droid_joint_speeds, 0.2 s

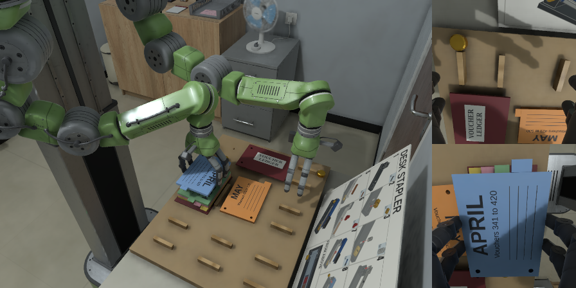R joints -37 -32 82 58 126 139 -18, 373 19 949, 0 -1 -100, -100 -2 0, 100, tips 18 -59 147, 18 57 147, -18 57 147, -18 -59 147. L joints -5 24 44 34 136 125 -125, 625 156 945, 1 0 -100, 7 -100 0, 126, tips 18 86 139, 18 -86 139, -18 -86 139, -18 86 139. Torso joints 776. Base. Camera 744 -540 1619, -39 66 -64, 87 49 -3

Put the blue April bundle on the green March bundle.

[0.00, 0.03, -0.09, 0.02, 0.05, -0.07, 0.05, 0.32, 0.000, 0.000, 0.000, 0.000, 0.000, 0.000, 0.000, 0.000, 0.000, 0.000, 0.000, 0.000, 0.00, -0.01, 0.01, 0.00, 0.00, 0.00, 0.00, 0.00, 0.000, 0.000, 0.000, 0.000, 0.000, 0.000, 0.000, 0.000, 0.000, 0.000, 0.000, 0.000, 0.000, 0.000, 0.000, 0.00]
